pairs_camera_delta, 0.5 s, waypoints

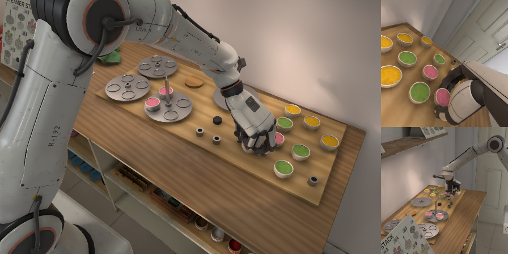R 191 51 841, -1 71 70, 78 44 -44, 46, tips 21 32 177, 34 99 178, 9 100 178, -14 57 90, -30 57 81. Base. Camera 1514, 1 -71 -70

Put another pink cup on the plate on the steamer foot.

position x=-26 y=-32 z=-11 rotation rx=+0.0 ry=-2.6 rz=-2.5 grip=-15 thumb thumb_x=+1 thumb_y=+16 thumb_z=-3 index index_x=-1 index_y=-9 index_z=-2 middle middle_x=+0 middle_y=-8 middle_z=-2 ring ring_x=+0 ring_y=+1 ring_z=-8 little little_x=+0 little_y=+2 little_z=-6 | base forward=+0 left=+0 turn_left=+0.0
